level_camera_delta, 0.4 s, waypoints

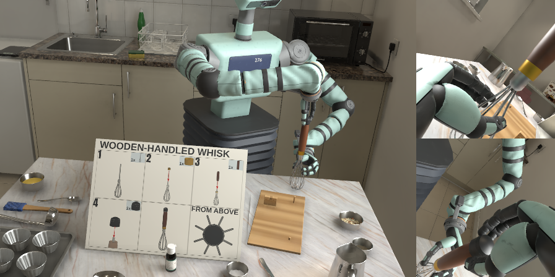R 342 521 1301, -1 100 0, 47 0 88, 31, tips 12 17 105, 18 61 105, 3 62 105. L 349 701 1299, -69 5 -72, -72 5 69, 22, tips 13 -20 104, 18 -53 105, 3 -56 105. Base. Camera 1582, 2 42 91, 100 -5 0

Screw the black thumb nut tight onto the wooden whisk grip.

R503499500500392499503t500498500i500501500m500501500 L501500501500500500485t501486497i500508498m500506497 B500500500
